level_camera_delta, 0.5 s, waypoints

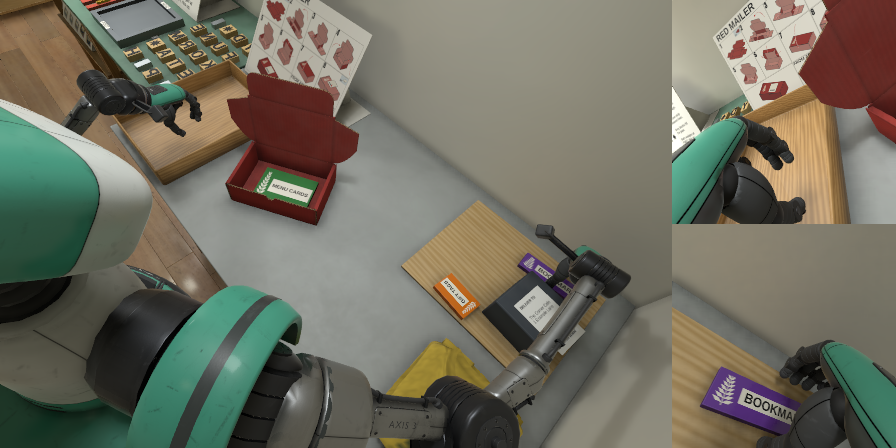R 526 687 305, 2 100 4, 79 -4 61, 66, tips 15 6 125, 21 87 125, 4 87 125, -13 88 122, -28 90 109. L -337 601 650, 8 98 16, -45 17 -88, 37, tips 15 -21 125, 23 -73 126, 7 -73 125, -10 -40 67, -21 -39 60. Base. Camera 734, 4 85 52, 100 -4 0

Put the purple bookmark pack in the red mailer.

R500526500500499500501t500499500i500500500m500499500r500500500l500501500 L500500500500500500501t500500500i500500500m500500500r500500500l500500499 B500500500
